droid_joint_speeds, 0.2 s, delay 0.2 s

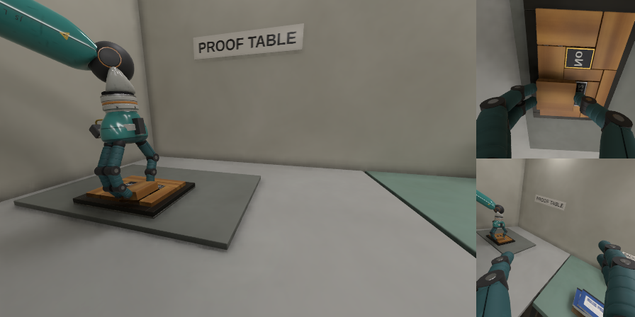R joints 17 62 36 131 116 -57 59, 355 -230 1268, 52 85 -7, 82 -47 33, 126, tips 0 -75 146, 12 74 147, -12 74 147. L joints 78 122 -91 124 -74 63 44, 267 469 955, 4 -10 -99, 87 50 -2, 55, tips 0 36 146, 12 -36 147, -12 -36 147. Torso joints 486. Base. Head 46 13. Camera 173 67 1094, 68 70 -23, 72 -70 0

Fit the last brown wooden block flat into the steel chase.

[-0.01, 0.00, 0.01, 0.01, 0.00, 0.00, 0.00, 0.00, 0.000, 0.000, 0.000, 0.000, 0.000, 0.000, 0.000, 0.000, 0.000, -0.05, 0.01, 0.04, 0.24, -0.38, -0.06, 0.35, 0.68, 0.000, 0.000, 0.000, 0.000, 0.000, 0.000, 0.000, 0.000, 0.000, 0.000, 0.000, 0.000, 0.00, 0.00, 0.00]
